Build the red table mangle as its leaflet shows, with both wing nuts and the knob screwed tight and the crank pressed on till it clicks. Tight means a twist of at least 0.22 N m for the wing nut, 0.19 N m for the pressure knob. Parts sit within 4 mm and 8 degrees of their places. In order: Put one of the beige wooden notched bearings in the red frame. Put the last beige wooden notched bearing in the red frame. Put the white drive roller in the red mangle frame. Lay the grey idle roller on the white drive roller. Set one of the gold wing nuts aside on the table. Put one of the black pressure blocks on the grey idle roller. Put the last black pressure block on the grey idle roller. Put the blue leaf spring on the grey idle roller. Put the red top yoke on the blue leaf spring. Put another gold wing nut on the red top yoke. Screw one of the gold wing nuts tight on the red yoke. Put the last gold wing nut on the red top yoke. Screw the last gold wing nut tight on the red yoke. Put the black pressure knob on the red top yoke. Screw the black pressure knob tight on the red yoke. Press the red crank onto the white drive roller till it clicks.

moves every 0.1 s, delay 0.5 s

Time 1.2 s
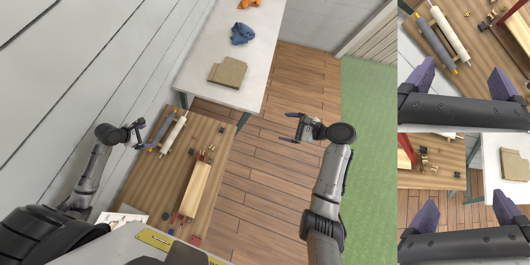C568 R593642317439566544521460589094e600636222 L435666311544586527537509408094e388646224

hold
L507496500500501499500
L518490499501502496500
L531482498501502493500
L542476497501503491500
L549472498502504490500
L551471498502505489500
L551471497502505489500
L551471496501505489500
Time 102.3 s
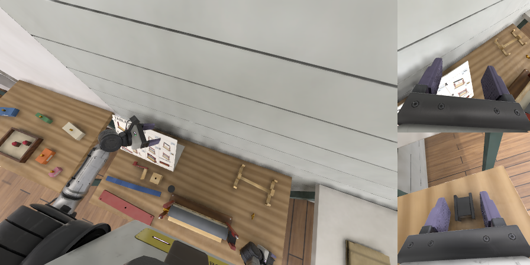C568 R601742160576553462455501411054e559645142 L451653310577553536543500410070e378639222

R500500500500500500494
hold
R500500500500500500494
hold
R500500500500500500494
hold
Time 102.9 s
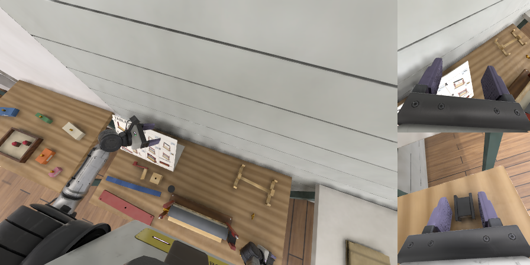C568 R601742160576553462455501411044e559645142 L451653310577553536543500410070e378639222

R500500500500500500494
hold
hold
hold
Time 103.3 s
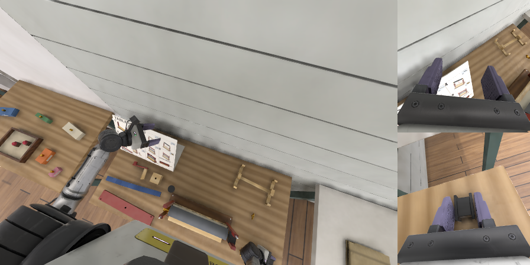C568 R601742160576553462455501411031e559645142 L451653310577553536543500410070e378639222

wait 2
R500488500 L496504490500501500500
R500476500e505486480 L492509478500503501500
R500466498e507480474 L487515463499505501500
R501459499e506477472 L485518456499506501500
R501452500e505473469 L483520452500507501500
R501447499e506470469 L483520451500508502500
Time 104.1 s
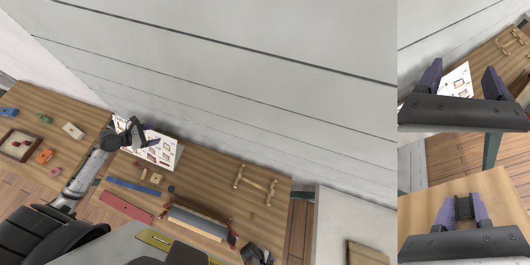C568 R601742160576553462455501411031e559645142 L451653310577553536543500410070e378639222

R501443500499499499500e507469471 L482520451499508502500
R500443500e507468474 L483520452499507502500
R501445500e508469477 L483520452500507501500
R501448499e507471480 L484518455500507501500
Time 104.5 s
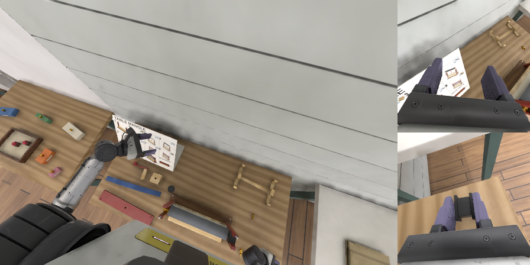C568 R601729161576554462455501411031e561637132 L446659297578554531537500407070e374633209

R501458500e506477485 L487515464499506501500
R500471501e504484490 L491511475499504501500
R501484501 L496505487500502501500
hold
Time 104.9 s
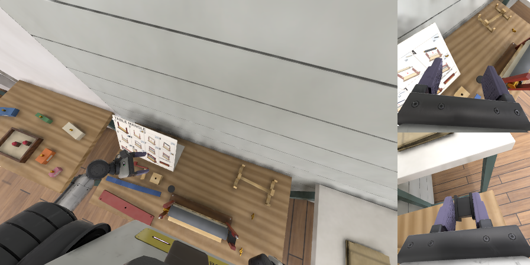C568 R601707161576553463455500410031e564624120 L439667276580556522527500404070e371622193

L500500500
hold
hold
B500503497
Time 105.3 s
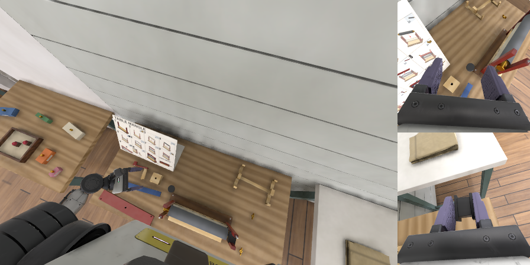C568 R601689161576553463456500410031e567614113 L434673261581557516519500402070e371615183

B500508491
B500514485
B500521479
B500528472
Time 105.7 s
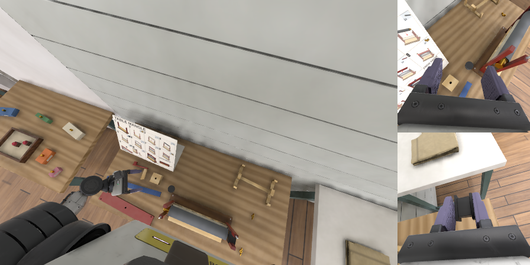C568 R601688160576553462456500410031e567614113 L434674260580557515519500402070e371614182

B499534466
B497539461
B495545456
B494550451
